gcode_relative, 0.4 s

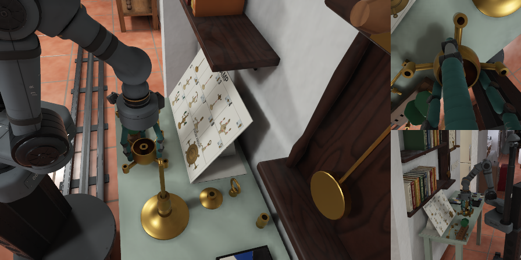R 383 152 102, -1 -1 -100, 43 -90 0, 81. Base. Camera 617 -273 726, -13 65 -75, 97 25 5

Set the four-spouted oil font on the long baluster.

G91 G1 X22.3 Y-20.6 Z79.4 A0.0 B0.0 C1.8 S69.9
